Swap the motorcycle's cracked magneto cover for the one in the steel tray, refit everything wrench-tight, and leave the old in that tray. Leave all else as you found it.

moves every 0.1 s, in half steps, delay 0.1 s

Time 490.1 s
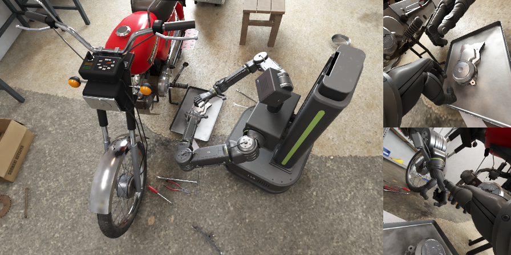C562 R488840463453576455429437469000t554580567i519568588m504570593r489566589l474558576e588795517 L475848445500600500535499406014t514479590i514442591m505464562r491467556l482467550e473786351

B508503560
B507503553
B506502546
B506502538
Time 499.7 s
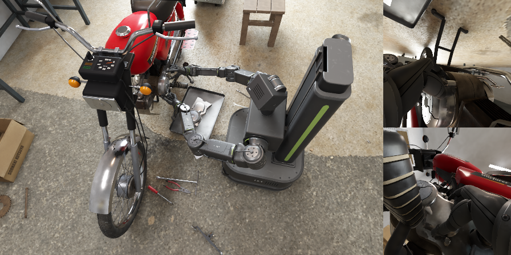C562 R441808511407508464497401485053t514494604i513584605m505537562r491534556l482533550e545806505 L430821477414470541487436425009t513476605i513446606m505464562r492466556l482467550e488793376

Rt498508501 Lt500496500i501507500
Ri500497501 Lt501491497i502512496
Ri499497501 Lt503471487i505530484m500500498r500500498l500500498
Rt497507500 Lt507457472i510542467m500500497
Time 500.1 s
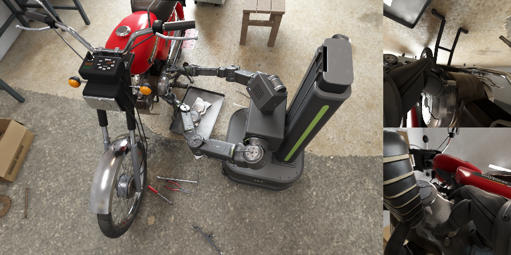C562 R441808511407508464497401485051t515497604i513583605m505537562r491534556l482533550e545806505 L430821477414470541487436425006t513474605i513449607m505464562r492466556l482467550e488793376

Ri499498500 Lt508454466i511544461r500500497l501500498
Rt497507500 Lt508454466i511544461m500500497l501499498
Rt497508500 Lt507459472i511543467r500500498
Lt508458469i512547461m500500497r500500498l500500498
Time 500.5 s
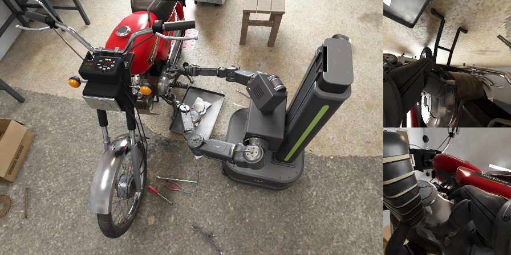C562 R441808511407508464497401485048t516500604i513584605m505537562r491534556l482533550e545806505 L430820477414470540487436425002t513470603i513448605m505463558r492466553l482467547e487793376

Rt497508501 Lr500500498l500500498
Rt496508501 Lm500500497r500500498
Lr500500498l500500498
Rt496506500
Lm500499498r500499498l500499498
hold
Rt497506500
hold
Lr500499499
hold
L502500501501500498500
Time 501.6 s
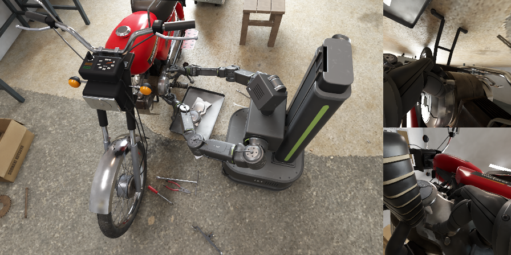C562 R441808511407509464497401485046t516502604i513584604m505537562r491534556l482533550e545806505 L430820477414470540487436425002t513470603i513448605m505462553r492465547l482465543e487793376

hold
Rt497512500i500485502r500500499l500500499
Rt499534495i501463498m500500497r500500498l500500498
Rt501552484i504444487r500500497l501500498
Rt503555479i504444481l501500498
Rt503555477i504445479m500500497r500500498l501500498
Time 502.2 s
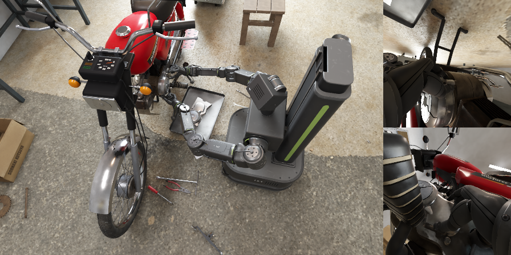C562 R441808511407508464498401484040t515505604i514577606m505537561r492534555l482533549e545806505 L430820477413471540487436424002t513470603i513448605m505462553r492465547l482465543e487793376

Rt503555477r500500498
Ri505444479m500500497r500500498l500500498
Rt503553478m500500497r500500498l500500498
hold
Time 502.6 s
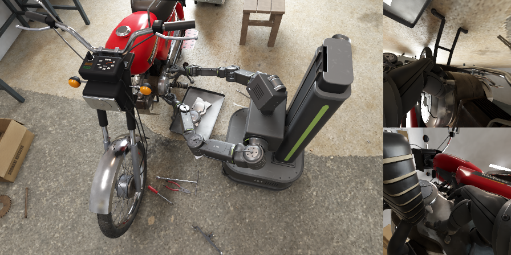C562 R441809511407509464497401484038t516507604i514578604m505537557r492534552l483533547e545806505 L430820477413471540487436424002t513470603i513448605m505462553r492465547l482465543e487793376

Rm500500498r500500498l500501498
hold
Rm500501498r500501498 L503500503
R498492499 L504500501
R500492497 L507500501e503510500
R503492497 L510500501e504514498
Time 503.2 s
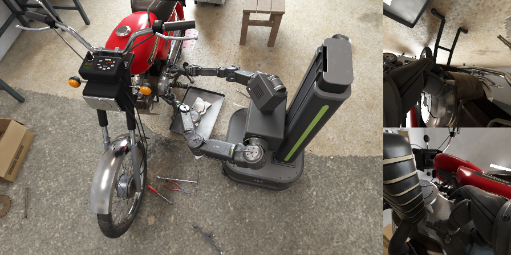C562 R441809511407509464496401484038t516508605i513579604m505538553r492534548l482534544e545806505 L430820477413471540487436424002t513470603i513448605m505462553r492465547l482465543e487793376

R504492498r500501499l500501499 L513500501e505516497
Le504512498
hold
hold
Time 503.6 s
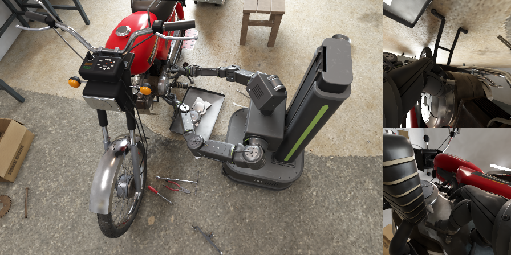C562 R441809511407509464496401484038t515508605i512579604m505538553r492535548l482535543e546806505 L430820477413471540487436424002t513469603i513447605m505462553r492465547l482465543e488794375

hold
Rt504552478r499501499
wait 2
R504494498 L513502501
Le505514497
hold
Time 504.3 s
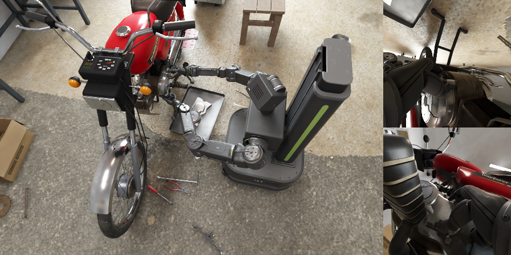C562 R441809511407509464497401484038t514508605i512579604m505538553r491536547l482535543e546806505 L430820477413471540487436424002t513469603i513447605m505462553r492465547l482465543e488794375

L508500499
hold
Lt507459471i512548460r499499499
hold
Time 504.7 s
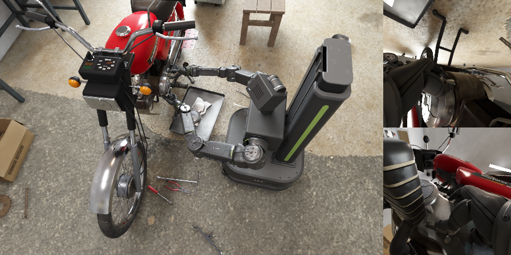C562 R442809511407509464497401484038t514508605i512578603m505538553r491536547l482535543e546806505 L431821477413471540487436424002t513469603i513447605m505462553r491464547l482465543e488796374

hold
R510492498 L511498502500500500500
R521492497500498500500 L517498502
R532492494 L528498498
R533494489t504553472i508446476 L539500495
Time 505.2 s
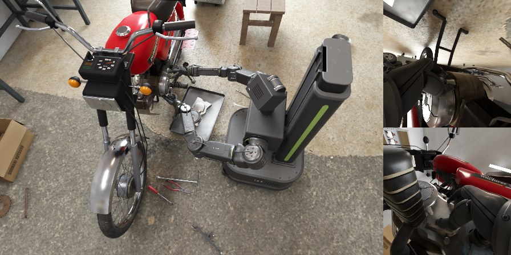C562 R443809511407509464497401484031t515513605i512573604m505538553r491536547l482535543e548806506 L432820477413471540487436424002t513469603i513446605m505462553r491464547l482465543e488796374

R532496488 L543500490t507461472i513550459
R527494484 L532496488
R517490483 L519492487
R510486482e515494508 L512488486
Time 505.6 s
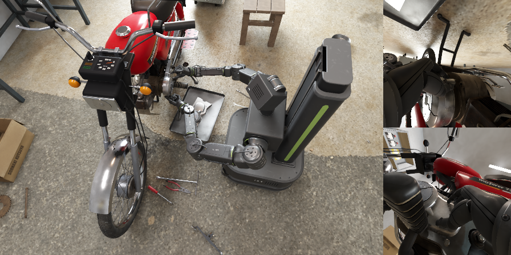C562 R448809509407509464497401485030t514513605i512573604m505538553r491536547l482535543e555807509 L438821475413471540487436425001t514467603i513445605m505462553r491464547l482465543e487796371

R503476484 L505478488
R499468486t507549474i507446479 L502468489t505464474i513552457
R498462487t506541481i505450485m500501499r500501499l500501499 L501460490t505467476i514554456
R501460490t505534486i503455490 L501458493
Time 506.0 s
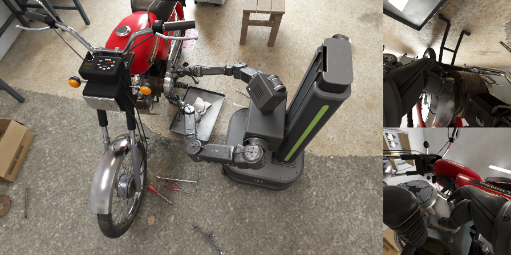C562 R449805507407509463497401484028t511517605i513577603m505538553r491536547l482535543e558806510 L438818473413471540487436425000t514464602i512442606m505462553r491464547l482465543e485795368

R504462493t506540482i505452486m500500499 L503464497
R507468492t505547478i505450482 L507470501
R515474492t506549474i501470483m500499500 L520482499
R525476490t505547472i501494499r500500501l500499501 L534490495t505462472i513550460
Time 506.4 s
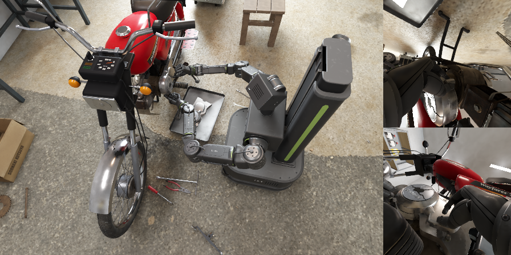C562 R450802506407510464495401485001t516520604i518529590m505538552r491537546l481536542e560805512 L438812472413471540487435425001t516468603i513447604m505462553r491464547l482465543e483791366

R529482488t503541474i499502505 L539494495t502465471i509535471
Rt503536478i500500503 L524498494t497477480i506524480
Rt504540476i502488495m500500501l501500500 Lt488517510i496482510m500501510r501502509l501502507
Rt498494503i497514508m500499510r500497508l501498507 Lt487521515i496483512
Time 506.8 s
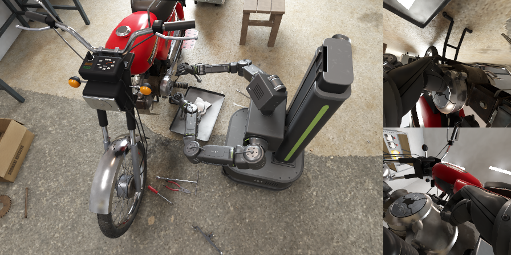C562 R454799504407509463497401484000t514534601i516539598m505538552r491537547l481535543e565804514 L443812471413471540487436425000t526444589i517472595m505462553r491464547l482465543e483791365

R503500500i498512507
Ri498510506r500498507 Li499494504
Ri499502502 Lt489508504l500500501
Rt500501500i500496500 Lt491506501i500503499m500500498r500500498l500500499
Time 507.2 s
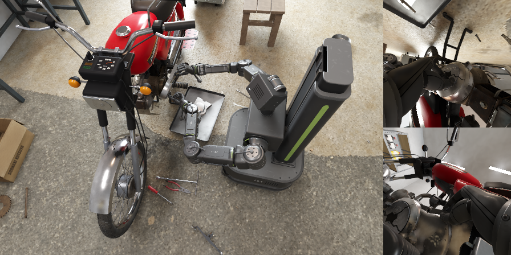C562 R454799505407509463497401484003t513528604i513550606m505537562r491534555l482533550e565804514 L444812471413471540487436425000t523457602i514459605m505463563r492466555l482467550e483792365

Rt500503501i501495500 Lt491505501m500500497l500500498
Ri501495500 Lt492505501r500500497
R496498499t500504500i501496499 L496498499i499502499m500500497l500500498
R490500502501502498500t500506499 L489496498t492504501r499500498l500499499
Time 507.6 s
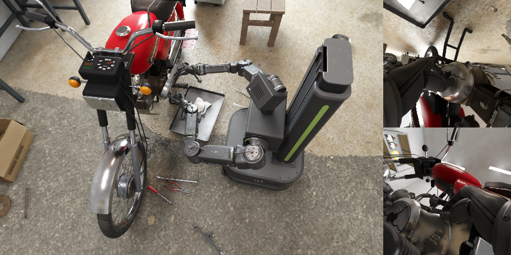C562 R454800505407509463497401484000t513530605i514545606m505537562r491534555l482533550e565804514 L443812471413471540487436425000t523458601i514460604m505463560r492466553l482467548e483792365

R503502500t501512496i502489496 L501496496i499501500m500500498l500499499
R527502494t504529484i506471483m500500498r500500498l500500498 L524496491t492504501i498500500l500499499
R547498488t507541469i510459465m500500497l501500498 L547496488
R557494486t509542464i511458458r500500497 L557496486501500498500t493504501
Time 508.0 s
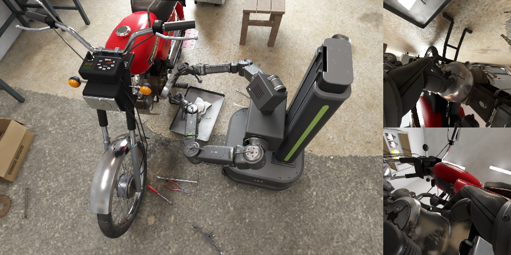C562 R456800504407510464496401484000t511536603i515541605m505537561r491534554l482533549e566804514 L445811470413471540487436425000t523459601i514461604m506463558r491466552l482466547e483792364

R565492483498500496500t512538468i510463462m500500497l501501498 L568494483500500494500
R577492479499500492500t509522481i502490489m500500498r500500498l501500498 L579494479499500492500t493505501
R585492473498500485500t508519485i501493495m500500498r500500498l500500498 L590494473498500485500i497499500r500499499
R586494469497498482500m500500499r500500498l500500498 L594498468496500480500i497498500e498502487
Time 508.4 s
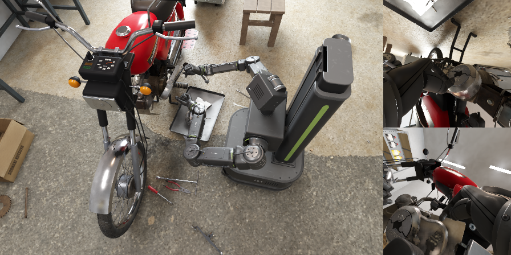C562 R467799502407512465493401485000t510554593i520516588m505541557r491534552l483533547e578801517 L457811467412474540484436425000t523459600i515461604m506463558r491466551l482466546e483793362

R565496472496498483500t507515489i502492492m500500498r500500498l500500498 L573498474497500482500t494505501e498500490
R537498482t504508495i502494495m500501498r500500498 L543500484
Rt503501499i502500500r500501498l500501498 Lt494505501i497497501
Rt501495503i500507506m500500498r500501498 L504498498t494511503i496491503m500500502r500501502l501501502
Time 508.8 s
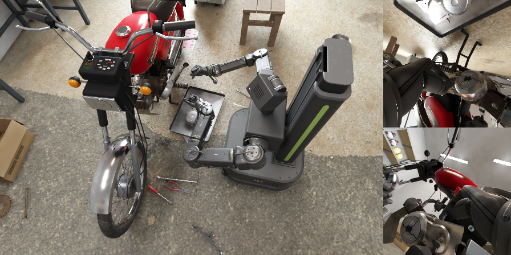C562 R477799498409520464484402486000t511555593i519519592m505544557r492533549l482533544e590791520 L468811463410483541479437426000t523460599i515462604m506463558r491465551l482466546e482793359

Rt500474510i497525513m500499499r500500499l500500499 Lt494512502i496492502m500500505r500501505l501501504
Rt500477509i498523512m500493506r500500507l500499507 Lt494512503
Lt497507501l500500502
R501498498t502486504i500512505 Lt498505501i498499500
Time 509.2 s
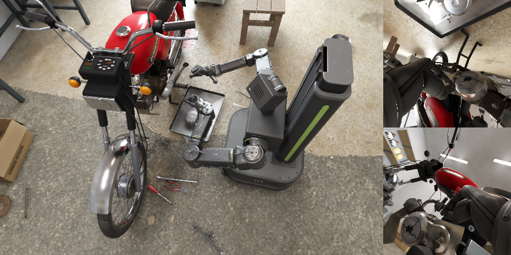C562 R478799498409520464484402486000t508539600i516534602m505540560r492533552l482533547e590791520 L468811463410483541478437426000t518471601i514456606m506463562r491466555l482467550e482793359

Rt502487502r500500502 Lt498502501i498499500
Rt502492501i500503501 Lt498504501i499501499
Rt501492500i499501500 Lt500483494i503522490m500500498r500500498l500500499
Rt503516494i503480490m500500498r500500499l501500499 Lt504465481i508536473m500500497l501500498
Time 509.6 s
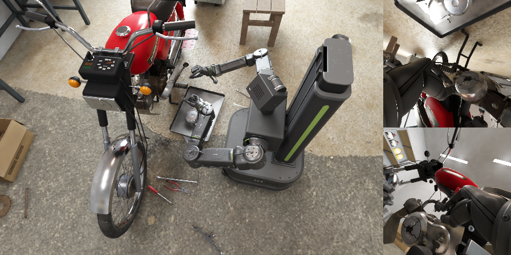C562 R478799498409520464484402486002t510526603i516544606m505537563r492534555l482533550e590791520 L468811463410483541478437426001t516474602i514458605m506463563r491466556l482467550e482793359

Rt506534482i507464473m500500497r500500497l501500498 Lt499503502i498494502m499500500r501500500l501500500
Rt508542472i511462462 Lt498503502i497492503m500500502r500500501l500500501
Rt508534477i509470471m501500497l501500498 Lt498502501i498492502m500500502
Rt505510495i502498499r500500498l501500498 Lt499499501i499496501
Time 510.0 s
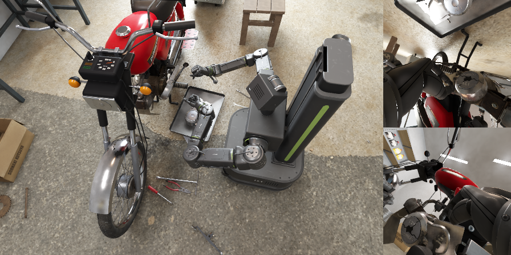C562 R478799498409520464484402486000t511550591i520515587m505538560r492534553l482533549e590791520 L468811463410483541478437426000t514473603i514459605m505463562r492466555l482467550e482793359

Rt502496504i499507509m500500498r500500498l500500498
Rt501490507i499511511m500500498r500500498l500500498 Lt499498501i499498501
Rt500483508i499514510r500500498l500500498 Lt499497500
Rt500480508i499518510m500500498r500500498 Lt499497500
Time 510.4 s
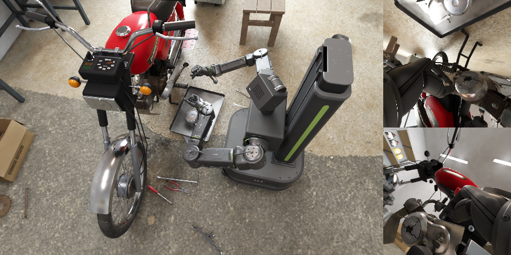C562 R478799498409520464484402486000t510547594i518522595m505539557r492534551l482533546e590791520 L468811463410483541478437426000t513471604i514458605m505463562r491466555l482467550e482793359

Rt501483506i500514508 Lt500496500i500501500
Rt500482505i502523509m500498508r500499503
Rt501470506i501537508m499506531r500498521l502496510 Lt499496501
Rt500466503i503547502m498529545r498519547l500502532 Lt499496500
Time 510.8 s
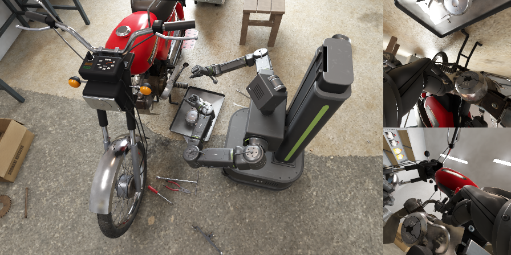C562 R478799498409520464484402486000t509530601i518538604m505538558r492533550l482533545e590791520 L468811463410483541478437426000t513468604i514457605m505463562r491466555l482467550e482793359

Rt500470500i502541497m498551538r497551548l497528545 Lt500494499i501503499
Rt503482498i501525495m499546519r497554531l491553532 Lt503477489i505523488m500500498r500500499l501500499
Rt503489498i499512496r500538508l493549511 Lt506461474i509538471m500500497r500500497l501500498
Rt502494499m500510500r500516499l497530495 Lt507461473i509537470
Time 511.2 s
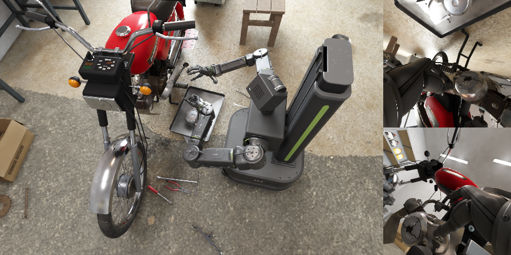C562 R478799498409520464484402486079t510493604i519584606m503584606r489579604l477567593e590791520 L468811463410483541478437426000t511465604i514459605m505463561r491466555l482467550e482793359

Rr500508498l500512495 Lt509466476i508533474m500500497l501500498
Rt501499500i500504499l501506497 Lt506491495i500499501m500500498r500500498l501500498
Ri499503499 Lt507484487i502505496m500500498r500500498
Rl500502499e503508497 Lt505490493i501500500m500500498r500500498l500500498
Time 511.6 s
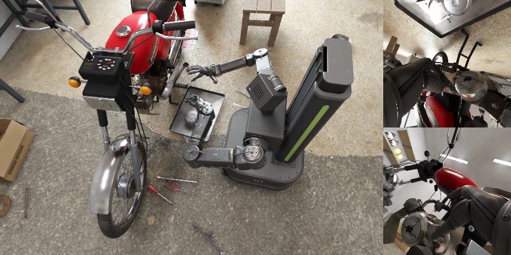C562 R478799498409520464484402486081t512489603i518588605m503590606r489590602l476587586e590791520 L468811463410483541478437426000t509449596i519480593m505461559r492466552l483467547e482793359

Rl500501500e504518493 Lt503498499i501496503m500500498r500500498l500500498
R497496497500504497500t500510501i500495501m500495499r500494500l500497502e508520491 L501500496t501502501i501493506m500500499
R490494496501510493500t500515501i500490501m500489499r500489500l500492504e511518491 L502500486500502500500t499513505i499480511m500502501r500500501l500500501
R484490494503520487500t500514501i500488501m500489500r500487500l500491505 L501500477500506500500t497528507i498466512r500501503l500500503
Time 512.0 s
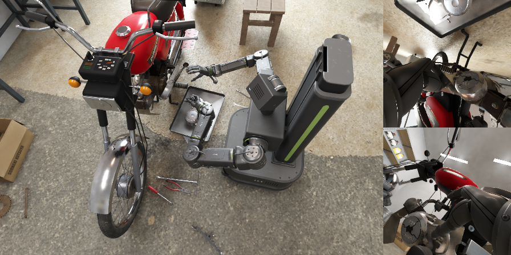C562 R477799498409520464484402486081t512491604i517588605m503589606r489589602l477587586e590793520 L468811463410483541478437426000t510448595i518478595m505459559r492466550l482467545e482793359

R477486490503528481500t500506500i500490500m500489500r500494500l500491504 L502498473500508500500t496534507i498462509m500504503r500500505l500501503
R471486488504534477500t500503500i500496500m500495500r500494500l500498501 L501498469500508500500t497528505i500470506m500503503r500499503
R469484486505536476500t500504500m500499500l500497501 L501498466500508500500t503516503i499486501r500499503l500500501
R469484486505536476500t500501500i500499500m500498500 L502498462500510500500t505506501i499496499l500500501
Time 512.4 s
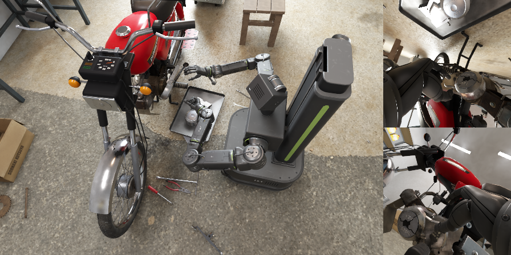C562 R473798497407531480471405489058t513504604i517575605m503575605r489576602l476578591e593797517 L469811459412483545475437427017t506481602i516438607m505463562r492466554l482468548e481793354

R471484485505536476500 L501498456500510500500t505501501i499500499
R471484485505536476500 L503498454500512500500i498501499l500500501
R469484486505536476500 L501498453500512500500
R467486487504538474500 L501498453500512500500
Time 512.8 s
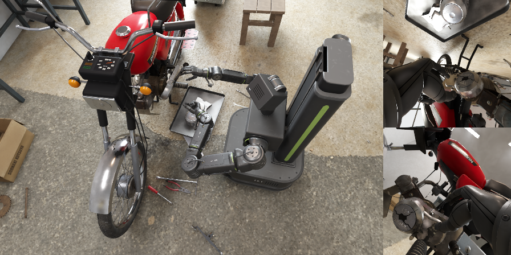C562 R468796495410545501456411493056t513505604i517574605m503574605r489574602l476576591e587823499 L469811452415483550470436429021t511484604i514438606m505463562r492466556l482468549e481791346

R467486487504538474500 L501498453502512501500t501499501
R467486487504538474500 L503498454502512501500i500501500
R467484487504538474500e399512433 L503498457500512500500i499502499
R465484488505538476500e408498457 L502500462500510500500t501499500
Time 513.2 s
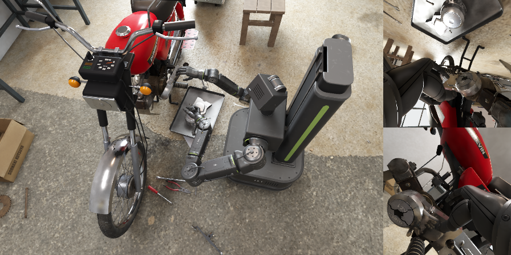C562 R462794494420557520442419502056t513505604i517574605m503573605r489574602l476576591e569835479 L469811444419483556466437431019t512483604i513438606m505463562r492466556l482468549e481790335

R464484487505538476500e413486475 L502500467500508500500
R468486488504536477500e424480487 L500500473500506500500
R474486490503530481500e437478493 L500498476500506500500
R483490493503520487500e456482499 L502498480500506500500
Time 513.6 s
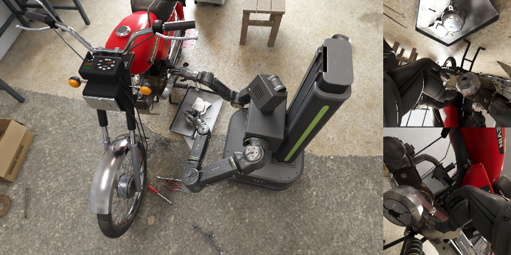C562 R457792492435567537433427514056t513505604i517574605m503573605r489574602l476576591e554834473 L470811439422483560462437432018t513482604i513440605m505463562r492466556l482468549e482789328

R490494496e476490500 L501498487
Re490496502
R500498500500502500500
hold
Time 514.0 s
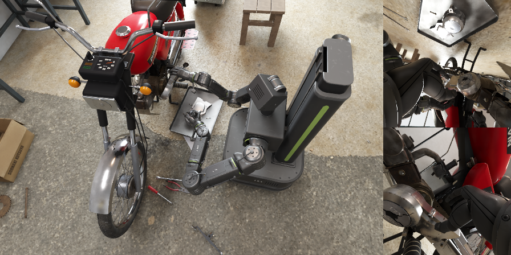C562 R455792492441569542431430517056t513505604i517574605m503573605r489574602l476576591e548832473 L470811437423483562461437433018t513482604i513440605m505463562r492466556l482468549e483788324

hold
hold
hold
R500498500e512486547
Re522464596
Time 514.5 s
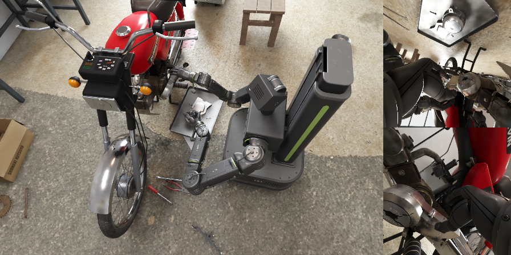C562 R455792492441569543431430518056t513505604i517574605m503573605r489574602l476576591e548832472 L470811437423483562461437433018t513482604i513440605m505463562r492466556l482468549e483788324

Re530442633
Re530424638
Re526410629
Re522400618
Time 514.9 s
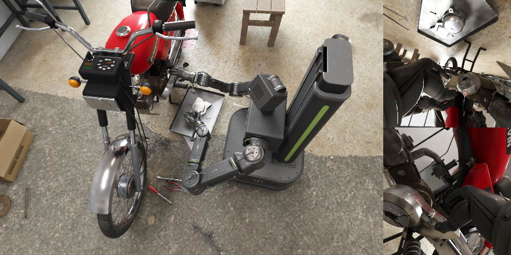C562 R455791491441568543431430518056t513505604i517574605m503573605r489574602l476576591e552824490 L470811437423483562461437433018t513482604i513440605m505463562r492466556l482468549e483788324

Re515394604
Re510390589
Re506390575
Re503392561
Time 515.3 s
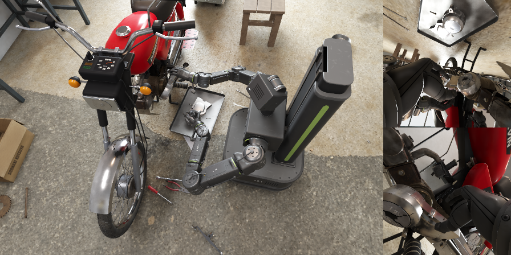C562 R455792491441568543431430518056t513505604i517574605m503573605r489574602l476576591e554807508 L470811437423483562461437433018t513482604i513440605m505463562r492466556l482468549e483788324

Re500398548
Re497402537
Re496408529
Re494412522
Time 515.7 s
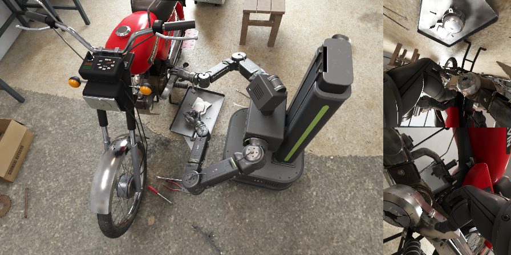C562 R455792492441568543431430518056t513505604i517574605m503573605r489574602l476576591e554790517 L470811437423483561461437433018t513482604i513440605m505463562r492466556l482468549e483788324

Re492418515
Re489416509
Re489416506
Rt500501500i500499500m500499500r500499500l500499500e489420504
